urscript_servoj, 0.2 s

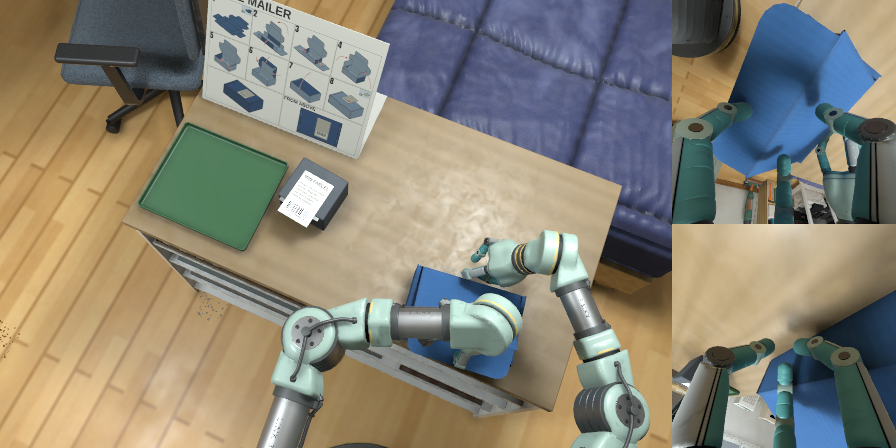R joints 79 21 -74 52 -113 92 -4, 663 -115 801, 6 42 -91, -99 -5 -9, 25, tips 0 -20 147, 18 11 147, -17 12 147. L joints 88 -1 -77 82 122 -124 -2, 507 -93 891, 13 -2 -99, 60 80 6, 77, tips 0 47 147, 41 -23 147, -40 -23 146. Torso joints 249. Base. Camera 267 112 2052, 33 7 -94, 19 -98 0
servoj([1.3756, 0.3711, -1.2959, 0.9070, -1.9692, 1.6102, -0.0741]) # right
rq_move(210) # right
set_thumb([0.000, -0.020, 0.147]) # right
set_index([0.018, 0.011, 0.147]) # right
set_middle([-0.017, 0.012, 0.147]) # right
servoj([1.5407, -0.0240, -1.3484, 1.4285, 2.1309, -2.1723, -0.0393]) # left
rq_move(116) # left
set_thumb([0.000, 0.047, 0.147]) # left
set_index([0.041, -0.023, 0.147]) # left
set_middle([-0.040, -0.023, 0.146]) # left
set_torso([0.249])
set_base([0.000, 0.000, 0.0000])

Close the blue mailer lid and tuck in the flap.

servoj([1.3726, 0.3809, -1.2945, 0.9328, -1.9720, 1.6076, -0.0574]) # right
set_thumb([0.000, -0.020, 0.146]) # right
set_index([0.018, 0.010, 0.147]) # right
set_middle([-0.017, 0.011, 0.147]) # right
servoj([1.5526, 0.0113, -1.3760, 1.6011, 2.0581, -2.1430, 0.0716]) # left
set_middle([-0.040, -0.024, 0.146]) # left
set_base([0.000, 0.000, 0.0005])
